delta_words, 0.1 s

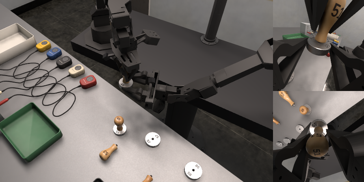R -37 537 522, 3 100 -4, -40 5 91, 37. L -36 578 520, -98 -1 21, 21 1 98, 49. Camera 756, 0 76 65, 100 1 0

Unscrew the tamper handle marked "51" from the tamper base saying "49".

R up 1 away 1 tipaway 1 cw 26 tipright 1 L right 0 close 10
